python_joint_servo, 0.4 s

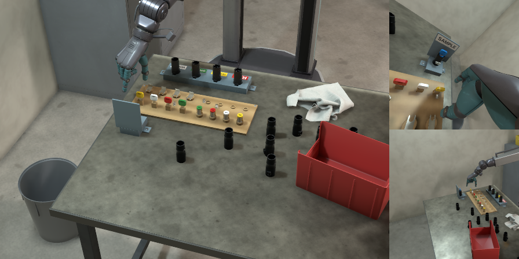R joints 14 79 265 -10 -43 17, 868 -205 71, 0 0 -100, 90 -43 0, 43, tips 14 6 125, 15 92 122, 6 37 85, -9 32 78, -18 32 70. Torso joints 676. Base. Camera 2237 465 1192, -71 -25 -66, -31 95 -3
arm.servo_j([0.236, 1.386, 0.265, -0.180, -0.758, 0.296])
arm.gripper.move(0.043)
arm.move_thumb(0.014, 0.006, 0.125)
arm.move_index(0.015, 0.092, 0.122)
arm.move_middle(0.006, 0.037, 0.085)
arm.move_ring(-0.009, 0.032, 0.078)
arm.move_little(-0.018, 0.032, 0.070)
torso.move(0.676)
base.move(0.000, 0.000, 0.000)

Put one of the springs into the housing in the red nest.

arm.gripper.move(0.065)
arm.move_thumb(0.015, -0.010, 0.122)
arm.move_index(0.016, 0.104, 0.119)
arm.move_middle(0.006, 0.036, 0.087)
